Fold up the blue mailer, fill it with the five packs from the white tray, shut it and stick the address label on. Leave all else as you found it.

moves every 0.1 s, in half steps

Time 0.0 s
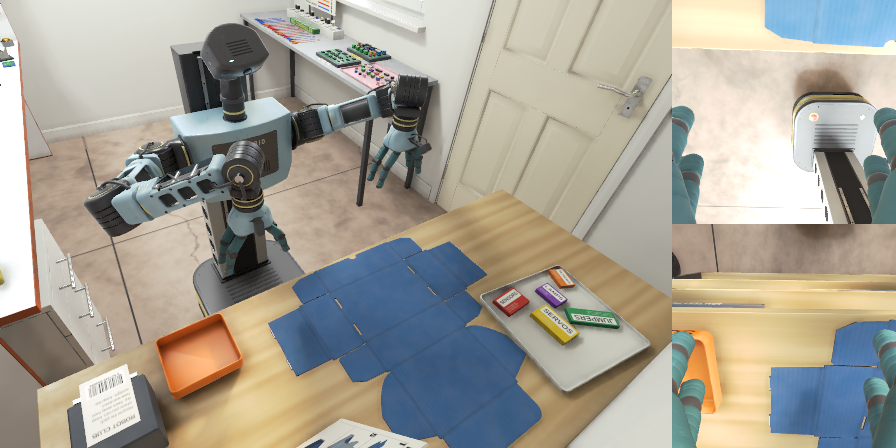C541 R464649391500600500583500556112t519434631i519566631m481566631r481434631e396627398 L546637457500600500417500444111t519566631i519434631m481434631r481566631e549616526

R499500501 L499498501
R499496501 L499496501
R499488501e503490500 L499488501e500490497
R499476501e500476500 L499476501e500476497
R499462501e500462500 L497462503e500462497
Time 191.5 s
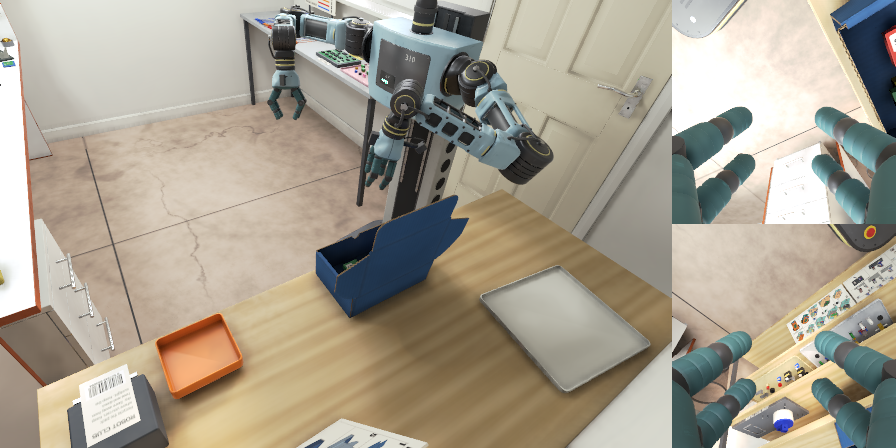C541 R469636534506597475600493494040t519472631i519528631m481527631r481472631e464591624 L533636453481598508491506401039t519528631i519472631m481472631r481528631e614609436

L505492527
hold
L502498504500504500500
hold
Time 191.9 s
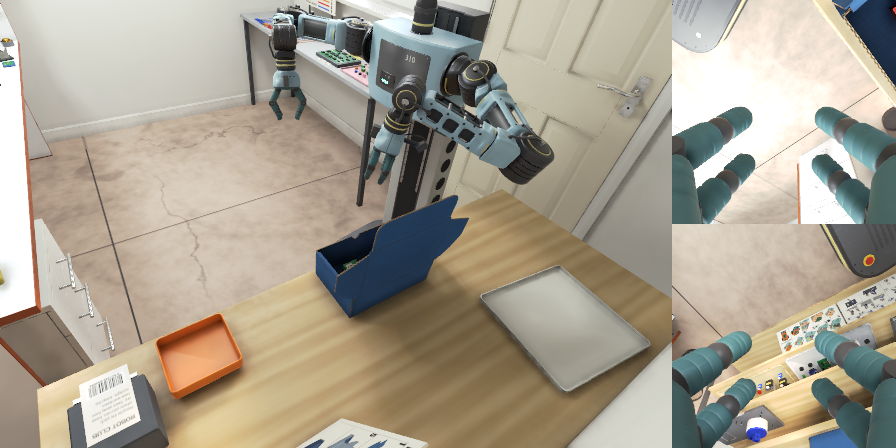C541 R469636533505598479600496506040t519472631i519528631m481527631r481472631e463590621 L534636457480598509478504403039t519528631i519472631m481472631r481528631e615609436

hold
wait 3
R502498500 L504500502
hold
hold
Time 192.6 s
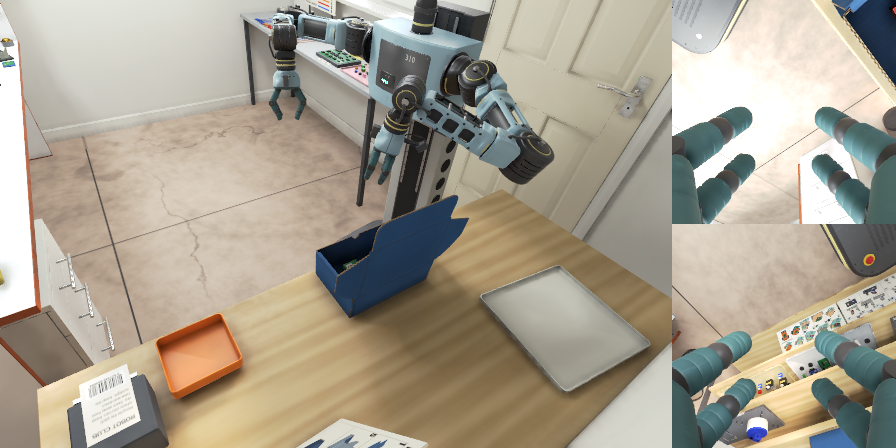C541 R469636533505598478600496506040t519472631i519528631m481527631r481472631e463590621 L534636457480598509477504403039t519528631i519472631m481472631r481528631e615609436

R502500500
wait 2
R502496500 L502496502e498494500
R502484500e498486498 L502484502e500482500
R502468502e498470498 L502468500e500466500
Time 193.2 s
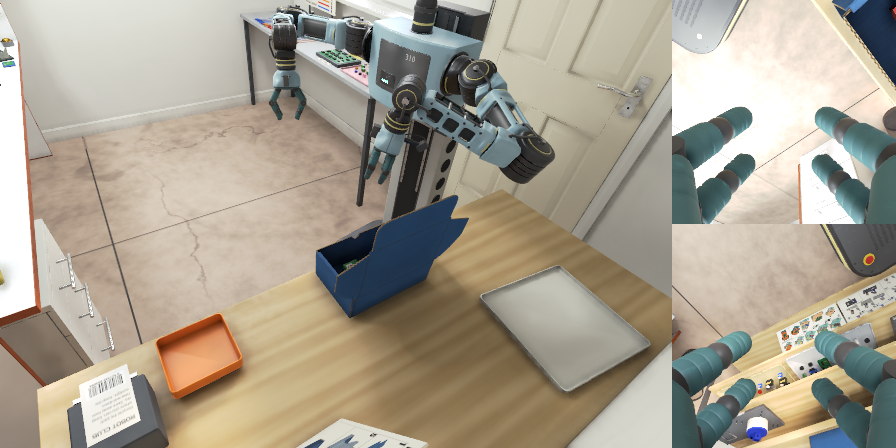C541 R469635533505598478600496506040t519472631i519528631m481527631r481472631e463589621 L534635457480598509477504403039t519528631i519472631m481472631r481528631e615608436

R502452502e498452498 L502452500e498452500
R502438502e498442498 L502438500e496444498
R502434502e498442496 L502434502e494444497
R502438502e498446496 L502438502e494448497
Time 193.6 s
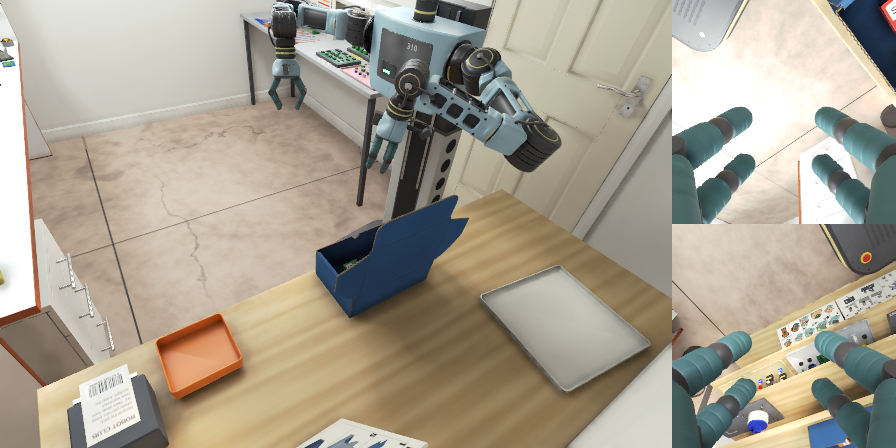C541 R469626533505598479600496506040t519472631i519528631m481527631r481472631e463581621 L534626457480598509477504403039t519528631i519472631m481472631r481528631e615599436

R500450500e498454496 L500450502e496454500
R500450500e498452498 L500450502e498454500
R502450502e498450498 L502448500e498450500
R502450502e498450498 L502450502e500450500
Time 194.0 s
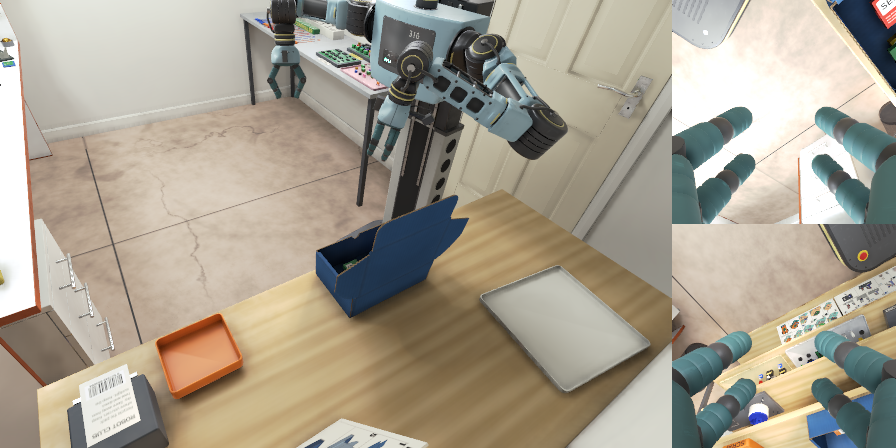C541 R469617533505598478600496506040t519472631i519528631m481527631r481472631e463573620 L534617457480598509477504403039t519528631i519472631m481472631r481528631e614591436

R502450502e498450498 L502450502e500450500
R502450502e498448498 L502450502e500448500
R502458502e500450498 L502458500e504450502
R502472502e500464498 L502472500e502466502
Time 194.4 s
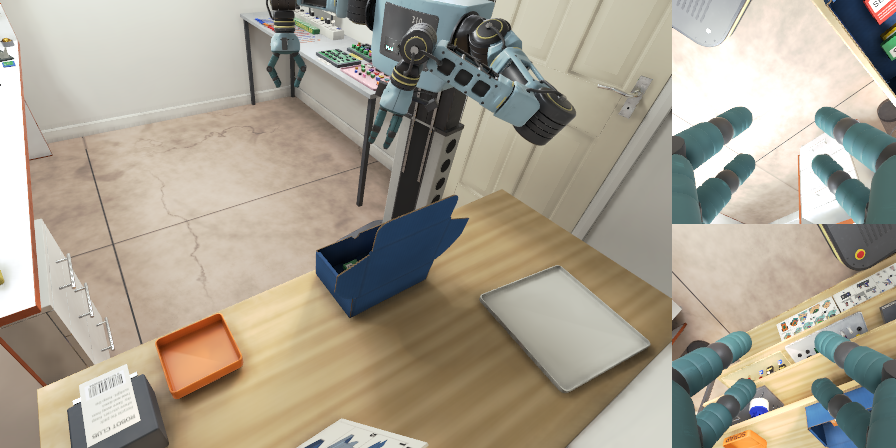C541 R469610533505598479600496506040t519472631i519528631m481527631r481472631e463564621 L534610457480598509477504403039t519528631i519472631m481472631r481528631e615582436

Le504482500
hold
hold
hold
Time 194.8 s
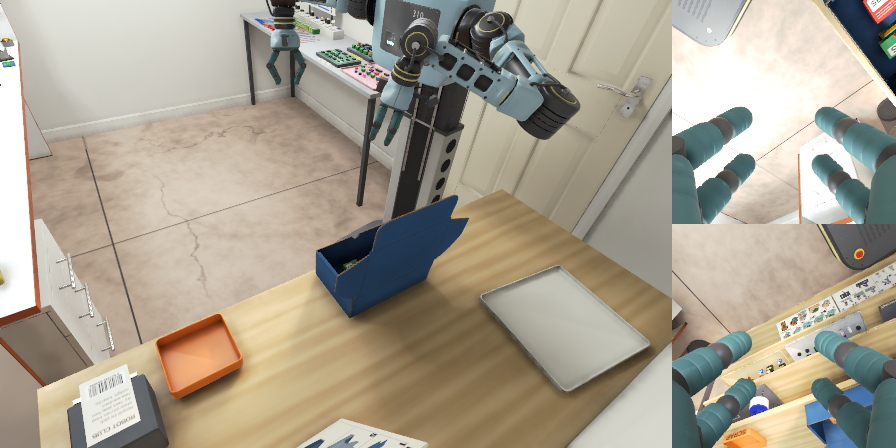C541 R469607533505598479600496506040t519472631i519528631m481527631r481472631e463562621 L534607457480598509477504403039t519528631i519472631m481472631r481528631e615580436

hold
hold
B501499502
B503496508
B506492516
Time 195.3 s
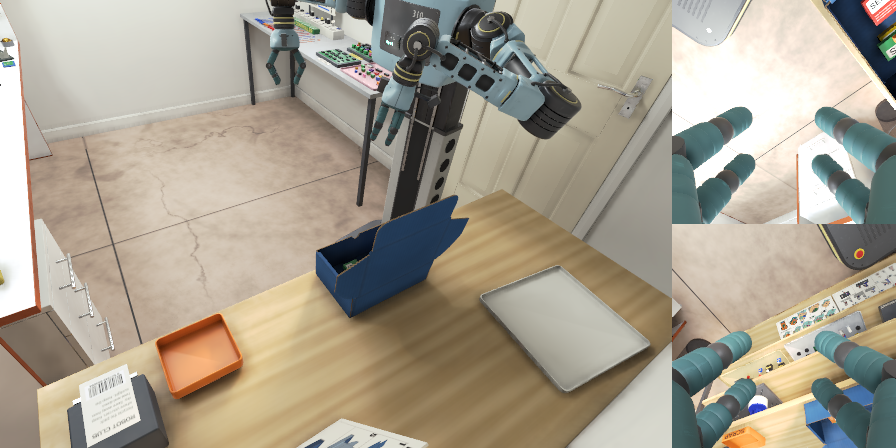C541 R469607532505598479600496507040t519472631i519528631m481527631r481472631e461562620 L534607456480598509478504402039t519528631i519472631m481472631r481528631e615580437

B509488523
B512484530
B515480537
R500500502 B518477544
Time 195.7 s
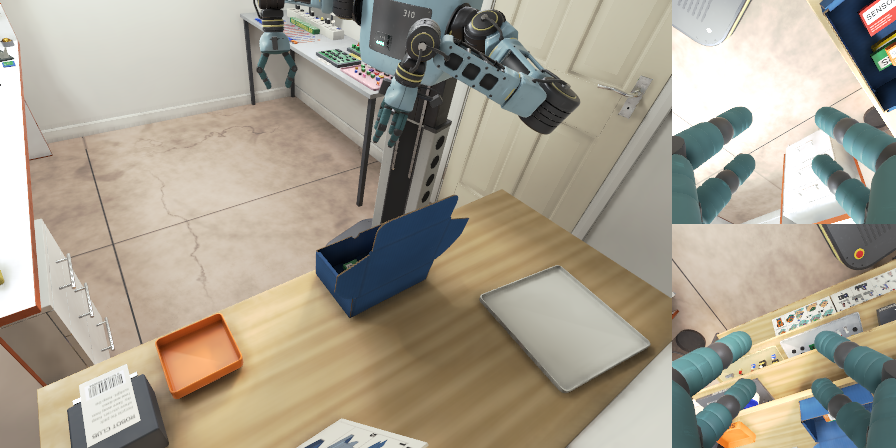C541 R462607522508598479598496517040t519472631i519528631m481527631r481472631e448562611 L535607454479598506489504401039t519528631i519472631m481472631r481528631e618580443

B520474550
B522471555
B525469561
B527467566
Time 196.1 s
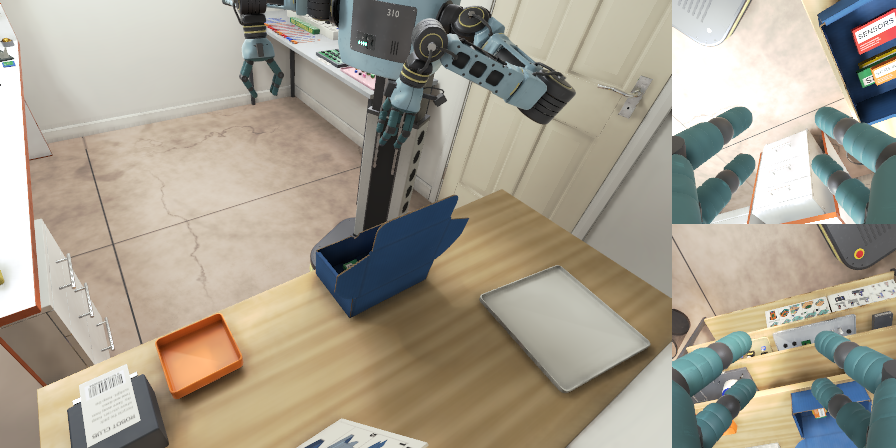C541 R454607506511598481594496534040t519472631i519528631m481527631r481472631e425562591 L538607452478598502507504400039t519528631i519472631m481472631r481528631e621580454

B529464570
B531462573
B532461576
B533461579
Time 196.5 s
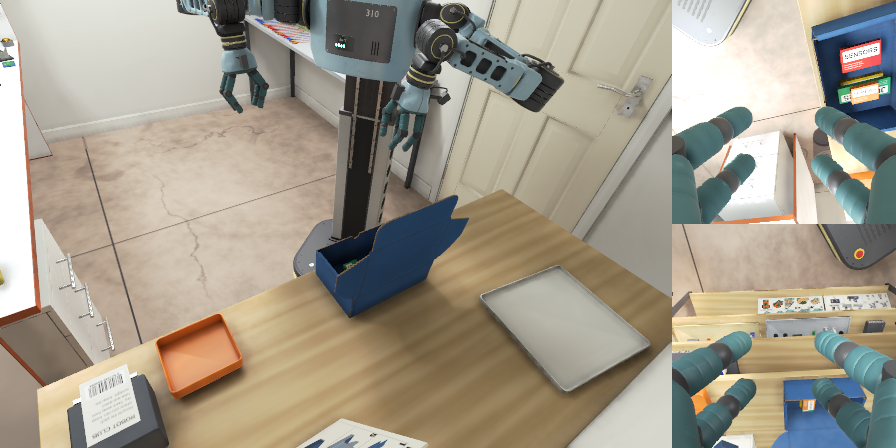C541 R447607482515597484583496555040t519472631i519528631m481527631r481472631e400562559 L541607448478598498529504404039t519528631i519472631m481472631r481528631e622580469

B534460581
B535459582
B535458582
B534458582
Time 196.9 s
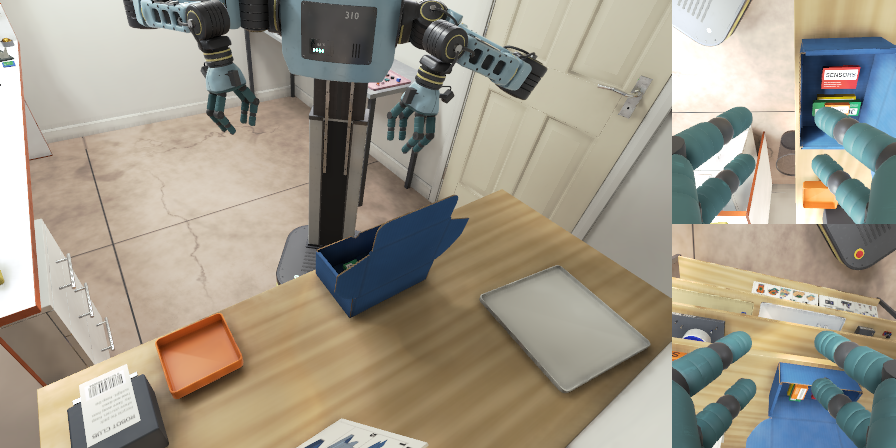C541 R447607455519598488567496574040t519472631i519528631m481527631r481472631e382562518 L546607446480598492552504415039t519528631i519472631m481472631r481528631e619580486

B534459581
B533460579
B532461577
B531463575
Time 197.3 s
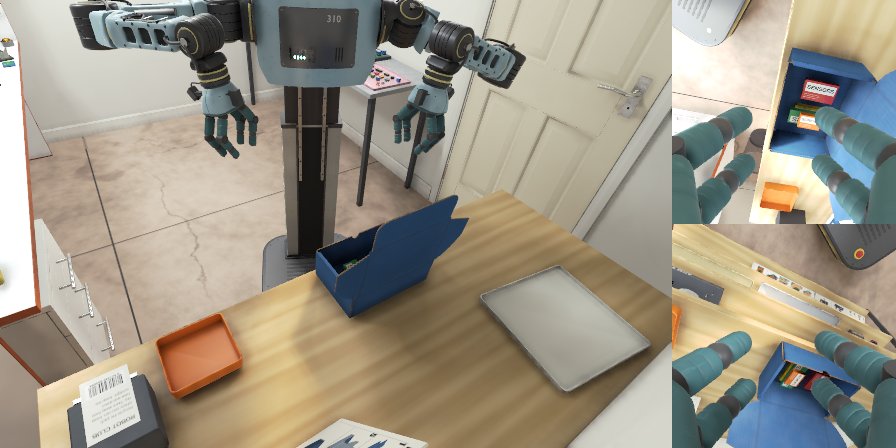C541 R453607429521597493547496588040t519472631i519528631m481527631r481472631e375562475 L552607445482598487571504430039t519528631i519472631m481472631r481528631e612580502

B530464571
B528466566
B525469561
B523471556
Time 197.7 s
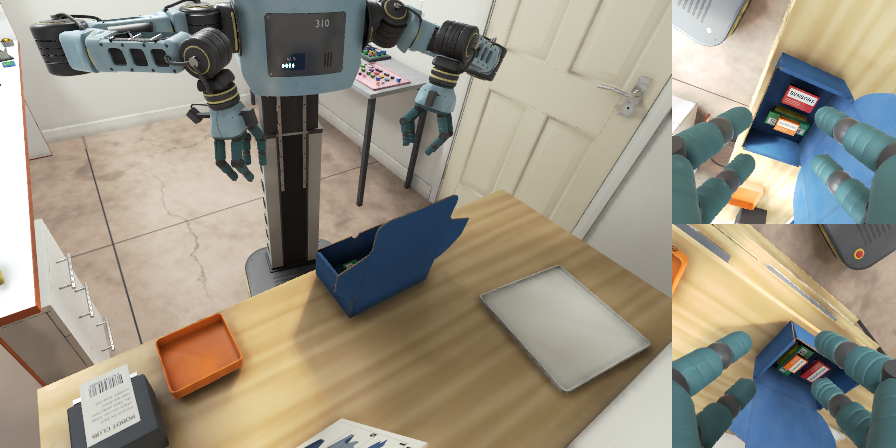C541 R462608410522597498529496596040t519472631i519528631m481527631r481472631e377562438 L556607445485598484584504446039t519528631i519472631m481472631r481528631e604580513

B521474551
L501500504 B518477545
B515480538
B512483532
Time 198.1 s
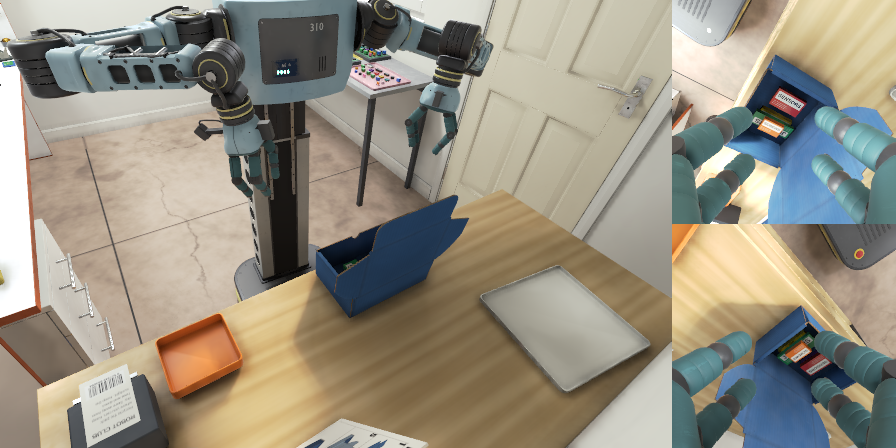C541 R471608398522598501516496599040t519472631i519528631m481527631r481472631e383562413 L559607445487598482590504457039t519528631i519472631m481472631r481528631e597580520

B509487525
B507491517
B504495509
hold
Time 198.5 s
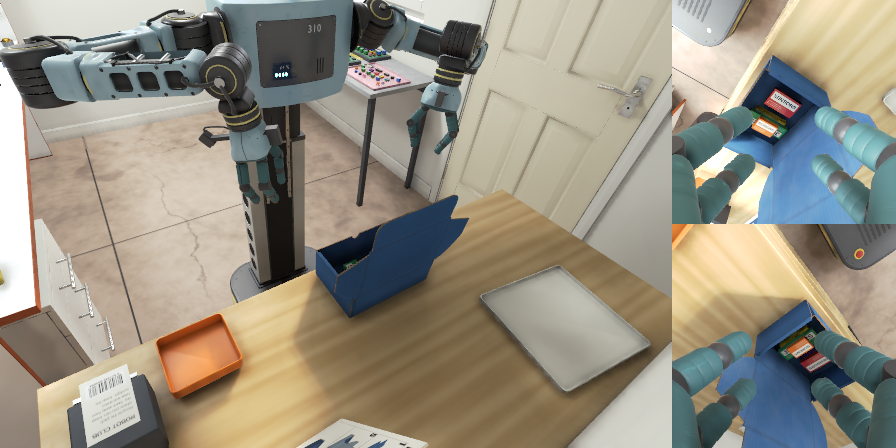C541 R474607395522598502511496599040t519472631i519528631m481527631r481472631e386562403 L560607446488598482592504461039t519528631i519472631m481472631r481528631e594580522

hold
hold
hold
hold
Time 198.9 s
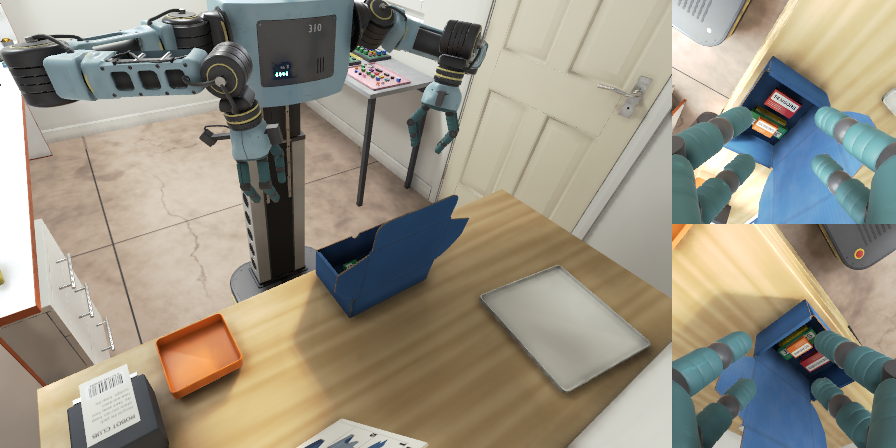C541 R474607395522598502511496599040t519472631i519528631m481527631r481472631e386562403 L560607446488598482592504461039t519528631i519472631m481472631r481528631e594580522

E499500
E487503
E461510
E427519
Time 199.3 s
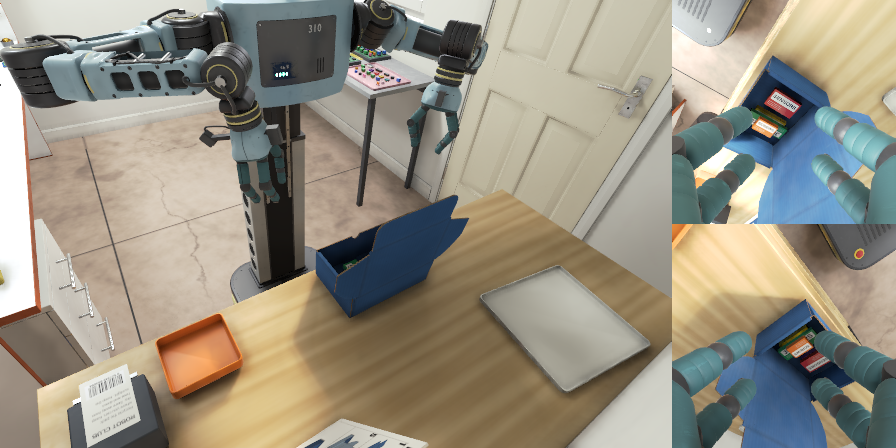C541 R474607395522598502511496599040t519472631i519528631m481527631r481472631e386562403 L560607446488598482592504461039t519528631i519472631m481472631r481528631e594580522

E395528
E375533
E369535
E378532
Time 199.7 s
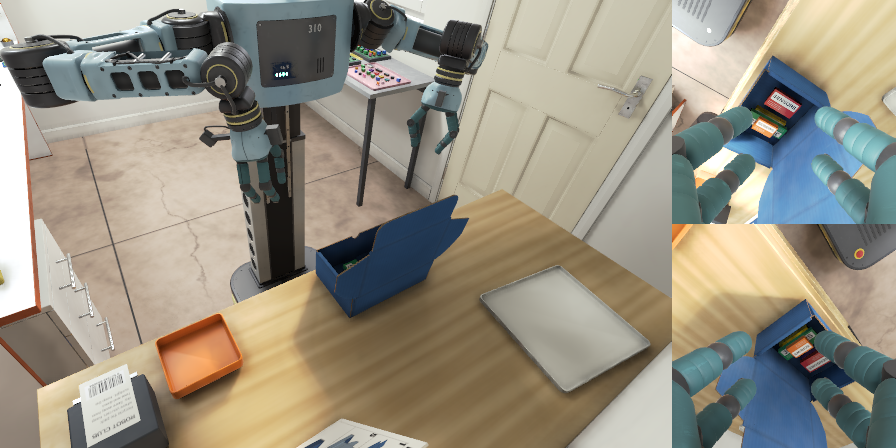C541 R474607395522598502511496599040t519472631i519528631m481527631r481472631e386562403 L560607446488598482592504461039t519528631i519472631m481472631r481528631e594580522

E403526
E438516
hold
hold
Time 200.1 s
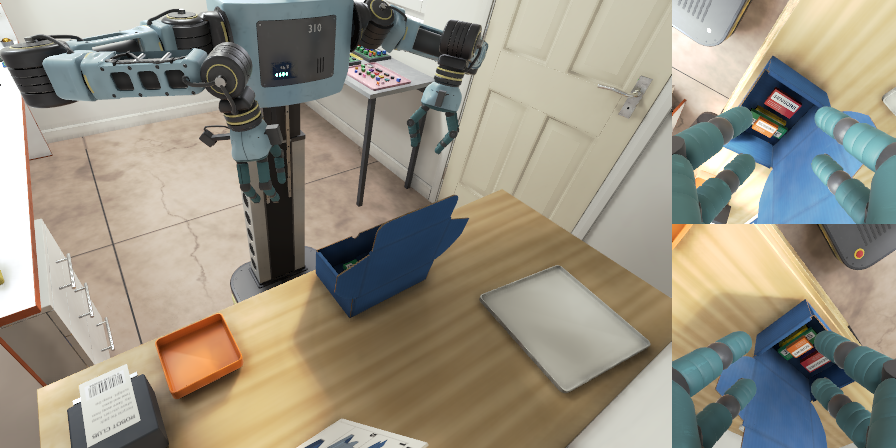C541 R474607395522598502511496599040t519472631i519528631m481527631r481472631e386562403 L560607446488598482592504461039t519528631i519472631m481472631r481528631e594580522

hold
hold
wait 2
R538496475499484504500 L519496469501512498500
R578494449498470506500 L539494435505526496500
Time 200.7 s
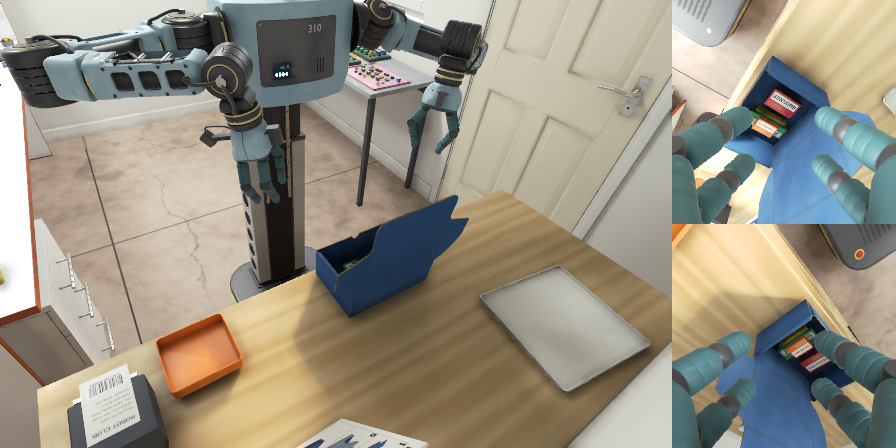C541 R475607394522598502509496599040t519472631i519528631m481527631r481472631e388562402 L561607445488598482591504460039t519528631i519472631m481472631r481528631e594580521

R609496429499458509500 L554496406508536496500
R620498422499454509500 L558500397508540496500e489488396
R615504426500452507500 L554506399505540496500e486480403
R604512433499452504500 L548512407505542496500e480482409
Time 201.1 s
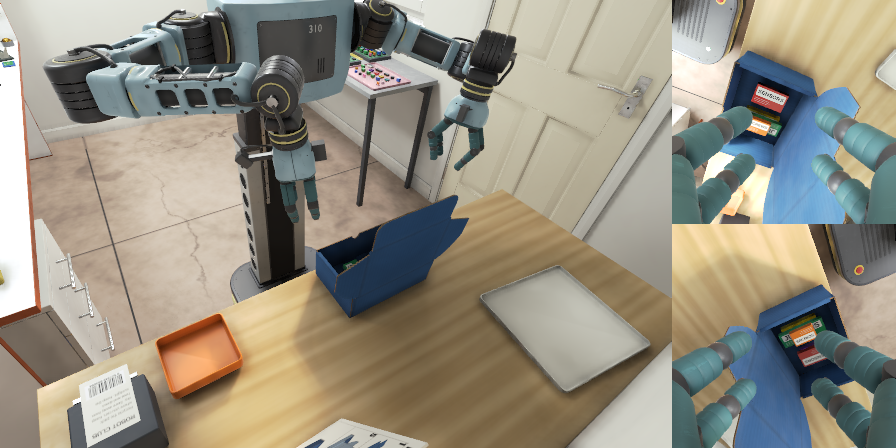C541 R494607381515599508484495599040t519472631i519528631m481527631r481472631e411562393 L570607428486598490581506441039t519528631i519472631m481472631r481528631e592580504

R590528438502452501500 L540526413503544499500e473490412
R581544441503452499500 L533542416502546501500
R574560441504450498500 L528558415499548504500
R565564447505452496500 L525564420497546505500
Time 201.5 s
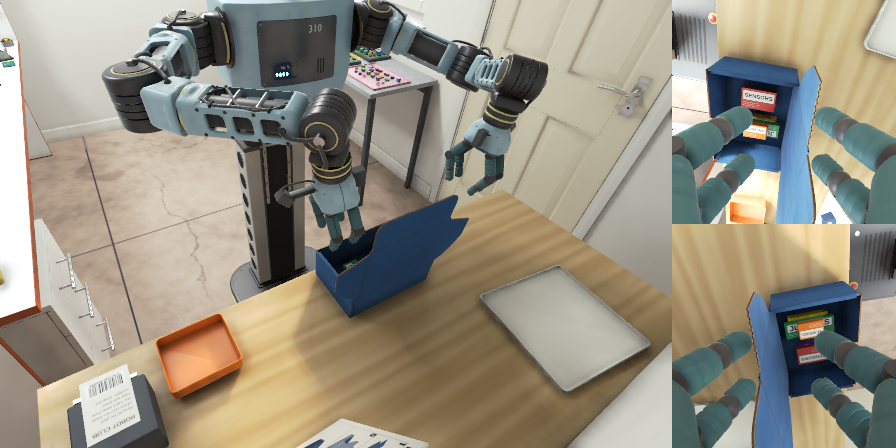C541 R508613371511598514457491590040t519472631i519528631m481527631r481472631e431564392 L576613414482598497562509422039t519528631i519472631m481472631r481528631e587579490

R544548464502466497500 L515548445498534503500
R520526485
hold
hold
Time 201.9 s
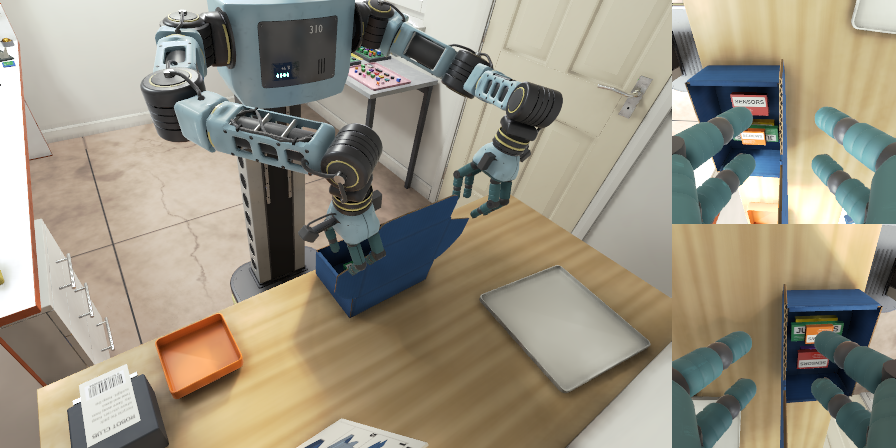C541 R514620366509598518444490583040t519472631i519528631m481527631r481472631e441567393 L579619406480598499550510414039t519528631i519472631m481472631r481528631e583579483

L498500503
hold
hold
hold
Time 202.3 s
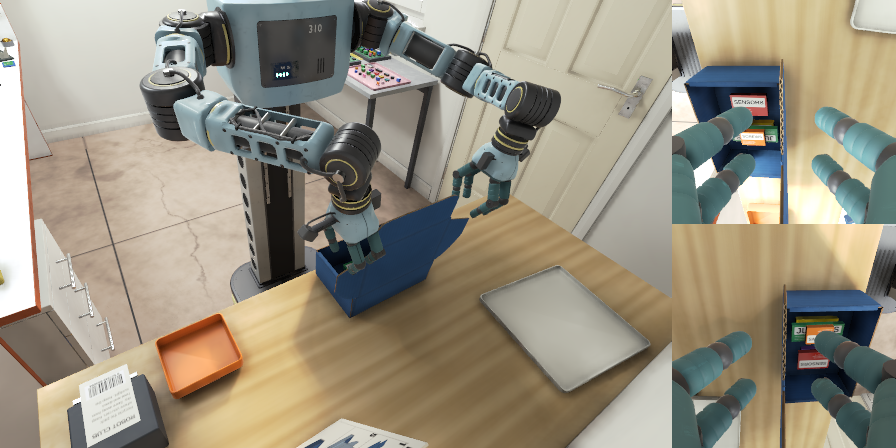C541 R514620366510598517444491583040t519472631i519528631m481527631r481472631e441567393 L579620407480598499550509414039t519528631i519472631m481472631r481528631e583579483

R499500502
L498500503
hold
L499500502
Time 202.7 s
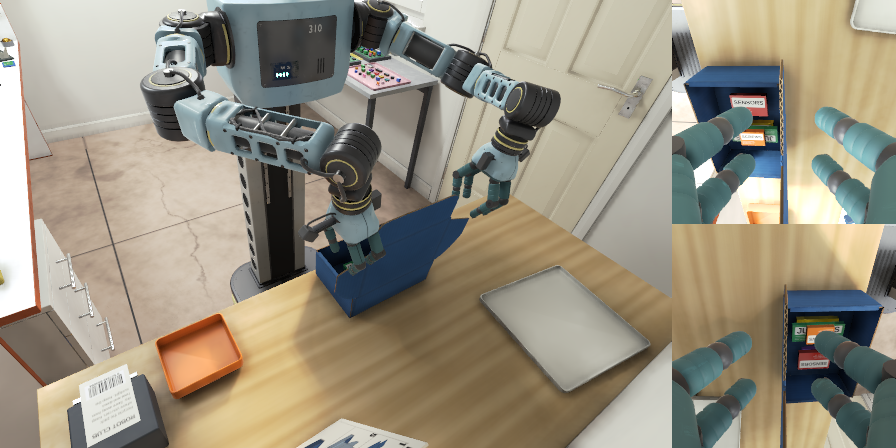C541 R514620366510598517444491583040t519472631i519528631m481527631r481472631e441567393 L579620407480598499550509414039t519528631i519472631m481472631r481528631e583579483

hold
hold
hold
R498516506 L494514501
R502534508 L492534502
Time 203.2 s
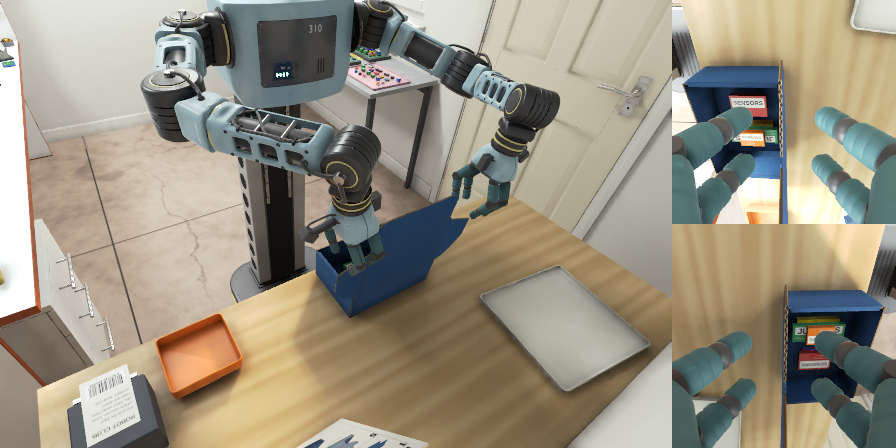C541 R514621366510598517444491583040t519472631i519528631m481527631r481472631e441567393 L578621406480598499550509414039t519528631i519472631m481472631r481528631e583579483

R502550511e508518503 L487552501
R504558512e507522504 L486560500
R505564513e511524505 L484564502
R505564513 L484562502
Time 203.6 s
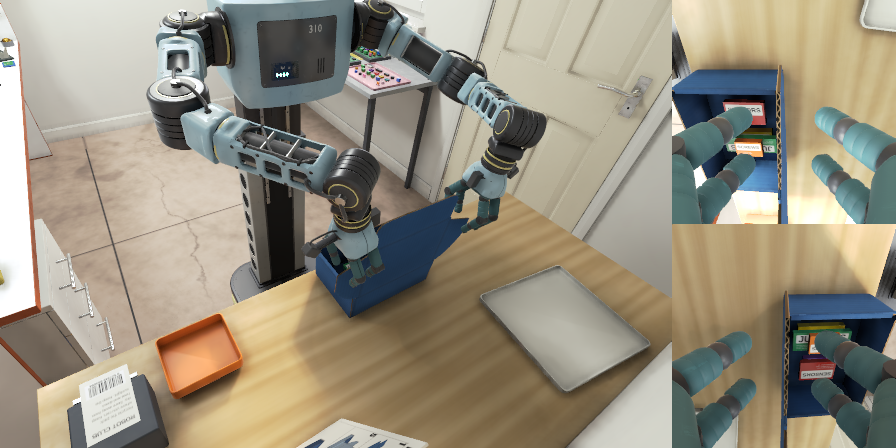C541 R515631368509598517444491583040t519472631i519528631m481527631r481472631e442571394 L576631406480598499550509414039t519528632i519472631m481472631r481528631e582583483

R502544511 L489544502
hold
hold
Rt500505500i500496500m500496500r500505500 L498500503t500494500i500505500m500505500r500495500
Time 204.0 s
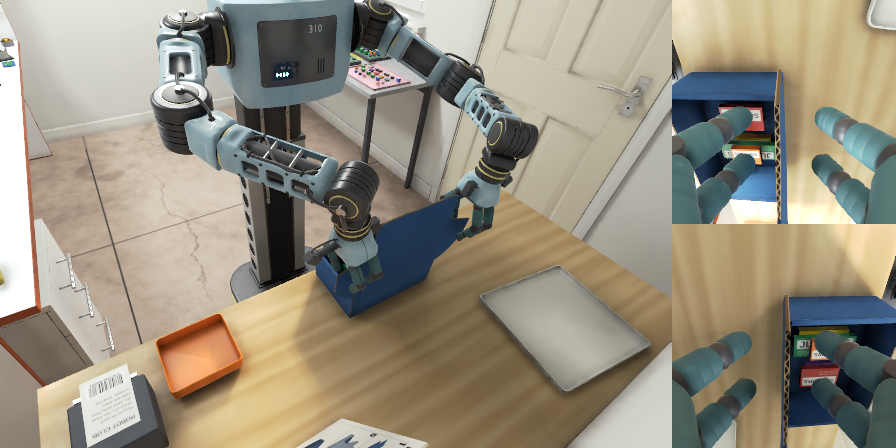C541 R516636369510598517444491583040t519472631i519528631m481527631r481472631e442573394 L575636406480598499550509414039t519528632i519472631m481472631r481528631e581586484

hold
Rm500496500 Lt500494500m500505500r500495500
Rt500505500i500496500m500496500r500505500 Lt500494500i500504500m500505500r500495500
Rt500505500i500496500m500496500r500505500 Lt500494500i500504500m500505500r500495500
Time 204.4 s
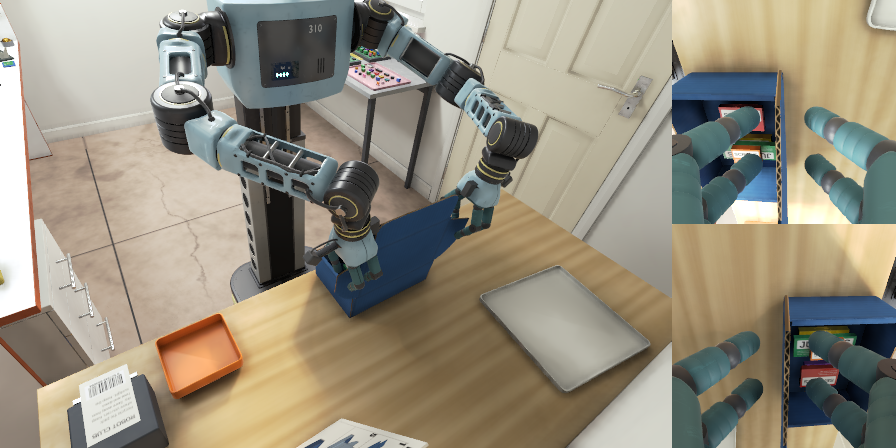C541 R516636369510598517444491583029t519478631i519523631m481523631r481478631e442573394 L575636406480598499550509414026t519520632i519477631m481478631r481522631e581586484

Ri500496500m500496500r500505500 Lt500494500i500504500m500505500r500495500
Rt500505500i500496500m500496500r500505500 Lt500494499i500504500m500505500r500495500
Rt500505500i500496500m500496500r500505500 Lt500494499i500504500m500505500r500495500
Ri500496500m500496500r500505500 Lt500494500i500504500m500505500r500495500
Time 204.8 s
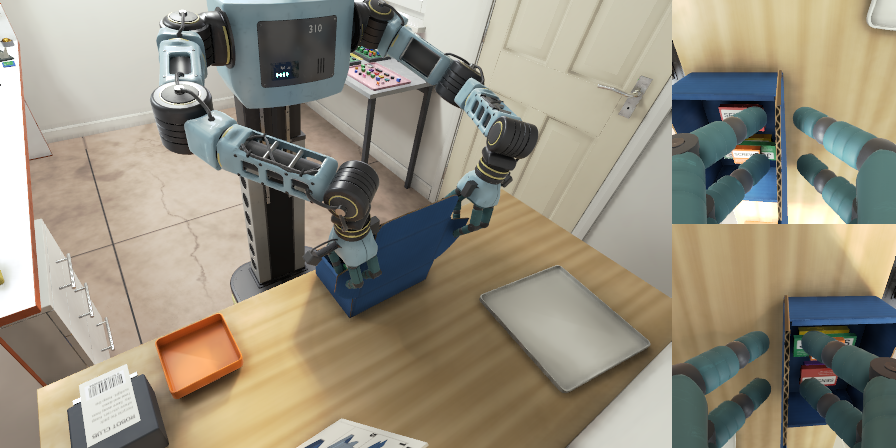C541 R516636369510598517444491583018t519484631i519519631m481518631r481483631e442573394 L575636406480598499550509414014t519512631i519482631m481483631r481517631e581586484

Rt500505500i500496500m500496500r500505500 Li500504500m500505500r500495500
Rt500505500i500496500m500496500r500505500 Lt500496500i500504500m500505500r500495500
Ri500496500m500496500r500505500 Lt500495500i500504500m500505500r500495500
Rt500505500i500496500m500496500r500505500 Lt500495500i500504500m500505500r500495500
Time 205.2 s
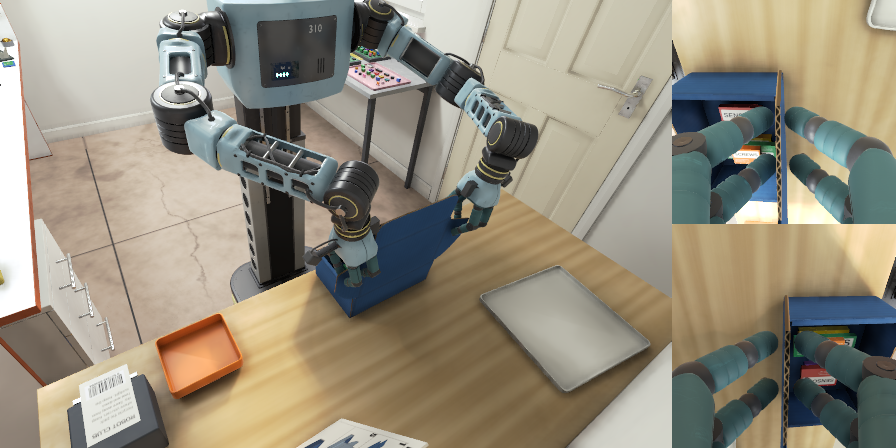C541 R516636369510598517444491583009t519489631i519514631m481514631r481489631e442573394 L575636406480598499550509414005t519507631i519486631m481488631r481511631e581586484

Rt500505500i500496500m500502500r500505500 Li500499500m500505500r500495500
Ri500496500r500505500 Lm500503500r500495500
Rt500505500i500501500r500505500 Li500501500m500502499r500499499
Rt500504498i500494498m500492498r500507497 Lt500489495i500516494m500516492r500486493
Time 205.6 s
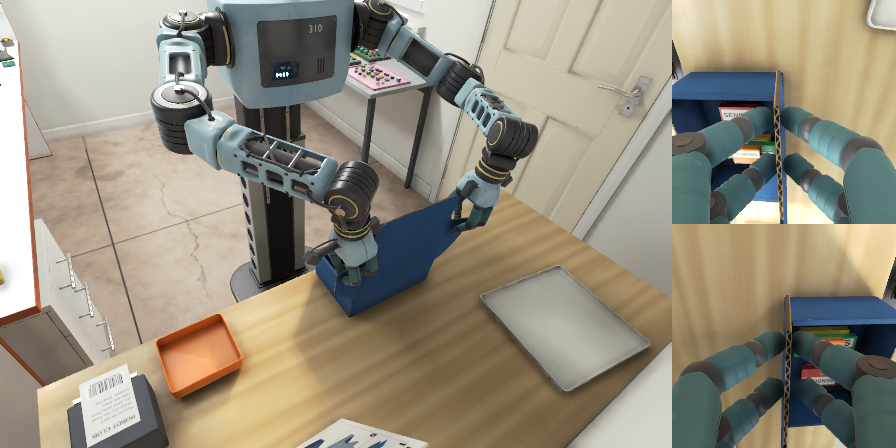C541 R516636369510598517444491583002t519494631i519512631m481516631r481493631e442573394 L575636406480598499550509414002t519505631i519486631m481490632r481507631e581586484

Rt500513492i500479489m500476489r500521487 Lt500480488i500530484m500530481r500473482
Rt500520486i500466478m500464479r500531476 Lt500475482i500536475m500537472r500465473
Rt500521485i500465475m500467477r500532474 Lt500476483i500534476m500536473r500467474
Rt500520487i500466476m500469479r500531476 Lt500477484r500468475
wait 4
R496496502 L498496503
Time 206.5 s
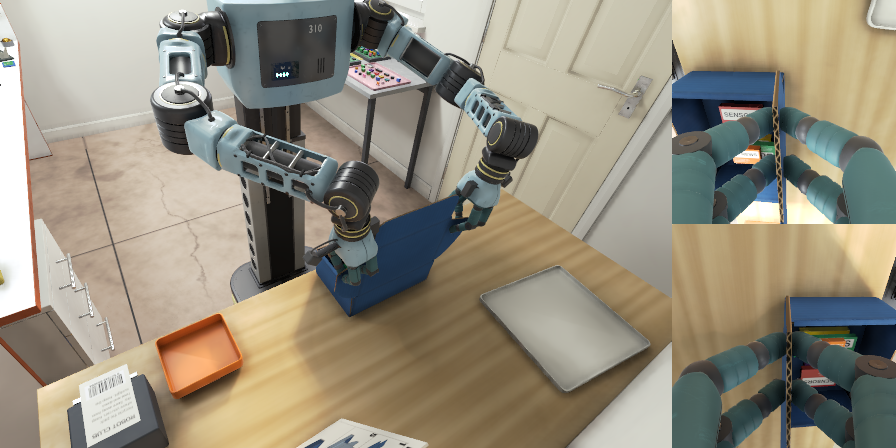C541 R516636369510598517444491583000t519497629i519509630m481509629r481496629e442573394 L575636406480598499550509414000t519502630i519490630m481492630r481505629e581586484

hold
hold
hold
hold
R493498510497524501500m500468478 L493498510499474497500
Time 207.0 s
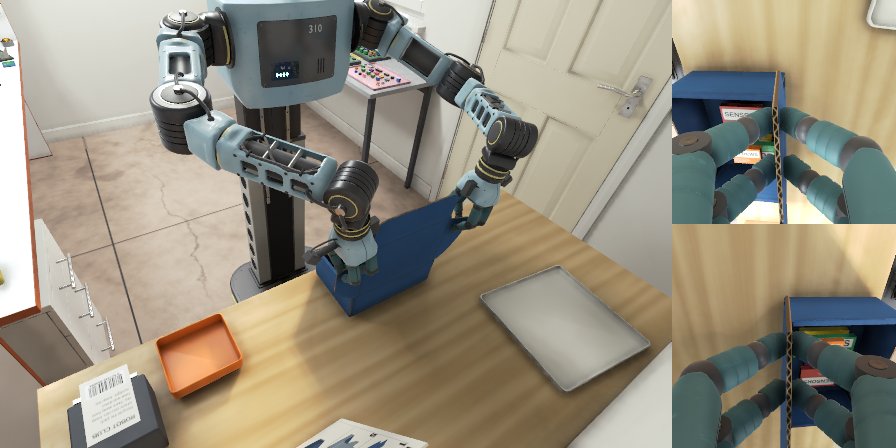C541 R516636369510598517444491583000t519497629i519509630m481509629r481496629e442573394 L575635406480598499550509414000t519502630i519490630m481492630r481505629e581586484

R490498518496548502500 L487498515499450494500
R488496525493566503500 L481496521500432493500
R490496529493574503500 L478496521500426493500
R491496530494576501500e470494494 L475496519501426496500
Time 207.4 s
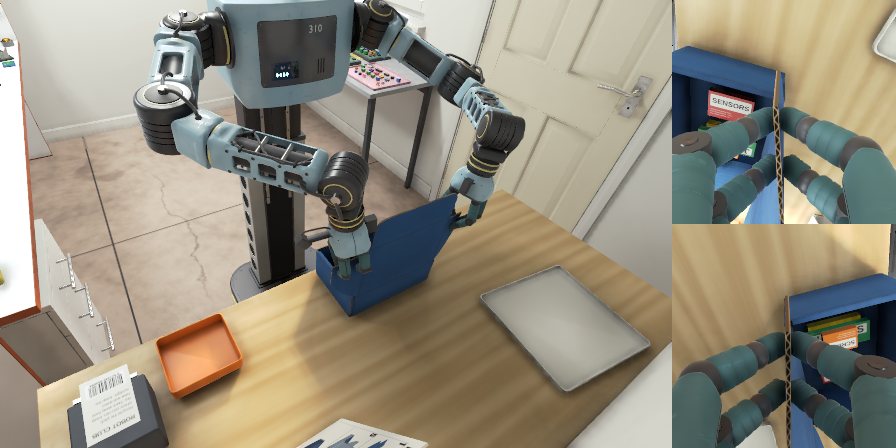C541 R514635372513599510474494596000t519496629i519509630m481509629r481496629e435573393 L573635409486599493575506435000t519502630i519490630m481492630r481504629e584588490

R495498528496576502500e481492497 L475498515501424496500
R500498529496576502500e487492498 L474500514501424496500
R501498530496576502500e494492498 L473498511499424494500
R504498529496576499500 L472498510498424496500e499508504
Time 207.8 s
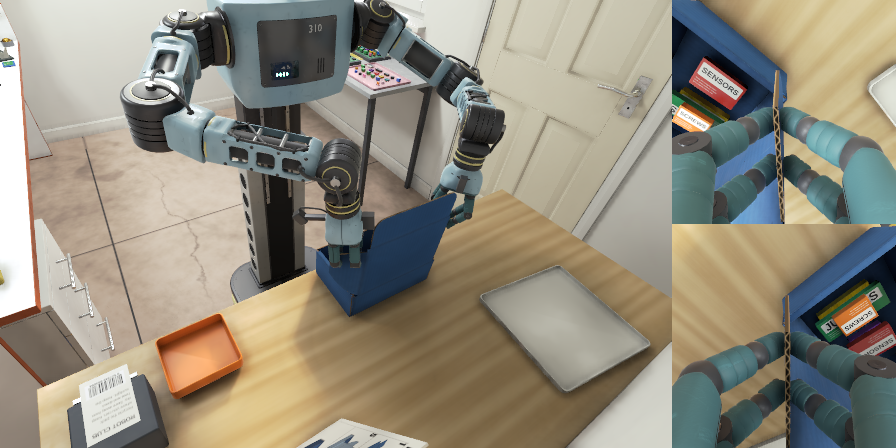C541 R514635376514599501518497598000t519496629i519509629m481509629r481496629e431571392 L570635411493599488596503473000t519502630i519490630m481492630r481505629e584590493

R507498529496576499500 L471498507498424496500
R508498527496576499500 L471498504498424496500
R511498527496576499500 L470500501497424498500
R512498525496576499500 L471500500497424498500
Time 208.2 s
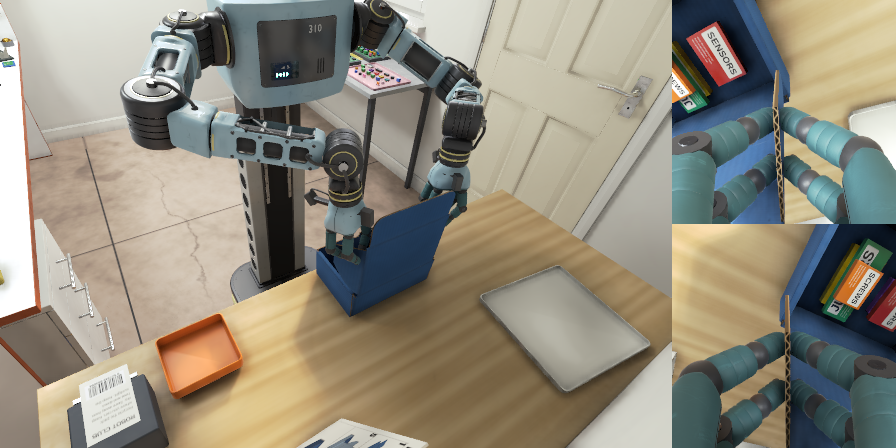C541 R515635380512599492558499581000t519496629i519509629m481509629r481496629e432571392 L566635412502599486599501517000t519502630i519490630m481492630r481505629e584592493

R513500523495574497500 L471500497495426497500
R508502527490566490500 L469504503489434495500t499478485i500534476r500468476
R502508533483554486500 L468508512481446489500
R489514541471536478500 L468516526468464483500
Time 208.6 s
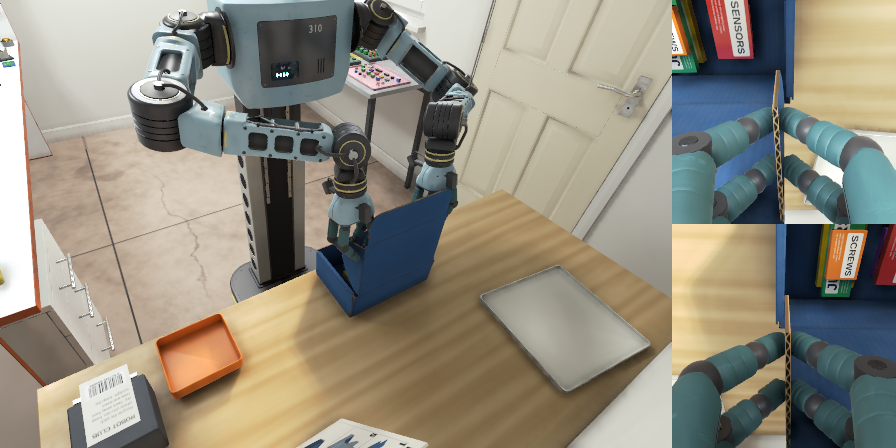C541 R516636383510598484583500555000t519496629i519509630m481509629r481496629e434571392 L563636412510598484586500551000t519502630i519490630m481492630r481505630e582595493

R480522547460520473500t500519488i500467476m500468477r500530477 L466522540458478476500
R474528552452510467500 L466530547451490472500
R471534553449504465500e472526503 L466536550448496470500
R472540549449500465500 L469542546446500468500
